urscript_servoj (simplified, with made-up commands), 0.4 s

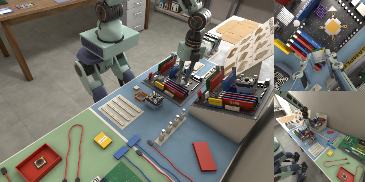R joints 0 27 6 108 -4 45 41, 495 37 93, 1 -1 -100, 55 84 0, 28. Torso joints 312. Base. Camera 771 -612 630, -47 55 -69, 73 68 5
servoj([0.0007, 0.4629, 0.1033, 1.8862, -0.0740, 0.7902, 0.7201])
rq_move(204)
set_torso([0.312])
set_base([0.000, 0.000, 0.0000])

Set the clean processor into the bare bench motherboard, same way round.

servoj([-0.0383, 0.5036, 0.2341, 1.9126, -0.1668, 0.7382, 0.3844])
rq_move(211)
